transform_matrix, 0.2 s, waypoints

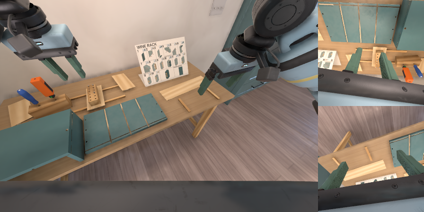R 469 -196 327, 16 6 -99, -35 94 0, 110. L 465 264 378, 17 5 -98, -26 97 0, 40. Base. Head 0 50. Camera 184 1 564, 64 0 -77, 0 -100 0
right matrix: -0.924 -0.349 0.159 0.469 -0.343 0.937 0.064 -0.196 -0.172 0.005 -0.985 0.327; gripper: 0.110
left matrix: -0.950 -0.262 0.172 0.465 -0.257 0.965 0.047 0.264 -0.178 0.000 -0.984 0.378; gripper: 0.040
base: 0.000 0.000 0.000
head: 0.001 0.873

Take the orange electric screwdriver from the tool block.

right matrix: -0.924 -0.349 0.158 0.468 -0.342 0.937 0.070 -0.196 -0.172 0.011 -0.985 0.328; gripper: 0.109
left matrix: -0.950 -0.261 0.171 0.465 -0.258 0.965 0.042 0.263 -0.176 -0.005 -0.984 0.378
base: 0.113 0.059 0.028
